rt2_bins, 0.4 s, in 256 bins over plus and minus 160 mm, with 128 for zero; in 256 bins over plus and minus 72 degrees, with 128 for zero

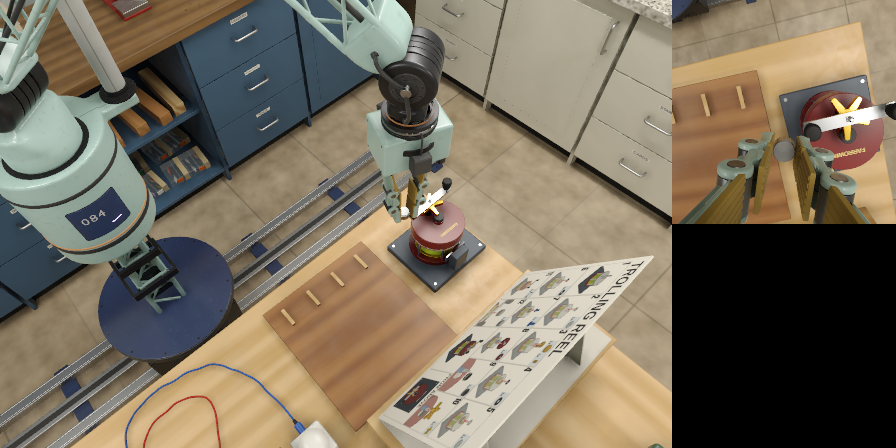R 713 466 224, 1 0 -100, 37 93 0, 22. Camera 1101 30 1056, -45 31 -83, 65 75 -7

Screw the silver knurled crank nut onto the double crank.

0 126 169 135 128 128 182 254
